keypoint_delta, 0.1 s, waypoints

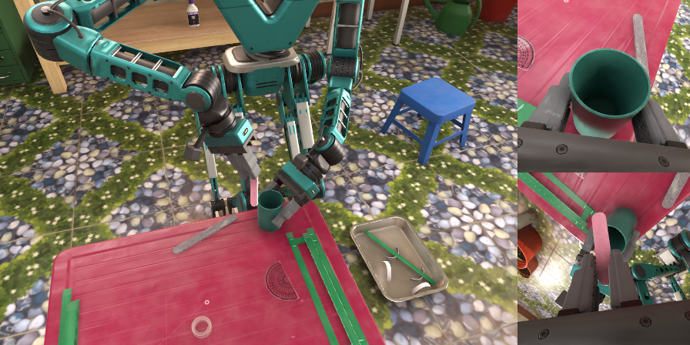R -18 589 599, 42 91 -9, -80 41 44, 17. L 25 729 603, -70 50 -51, -58 0 81, 62. Camera 1275, 0 70 71, 100 0 0

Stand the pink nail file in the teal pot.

R505496496496503513510495510 L499500501505500491496500505
